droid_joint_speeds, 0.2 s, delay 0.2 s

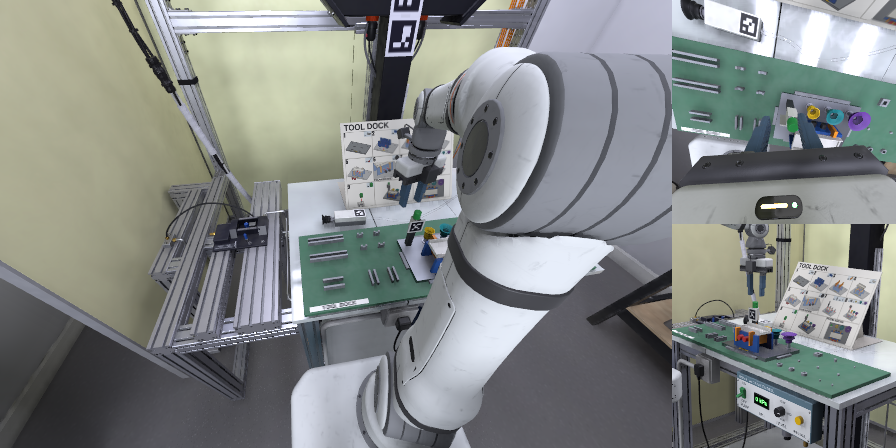R joints 19 2 107 0 71 -35, 449 -137 185, 0 -1 -100, 28 -96 1, 38. Torso joints 387. Camera 4 137 562, 71 -12 -69, -16 -99 0

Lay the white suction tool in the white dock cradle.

[-0.33, 0.31, -0.12, 0.03, -0.21, -0.79, 0.50, 0.000]
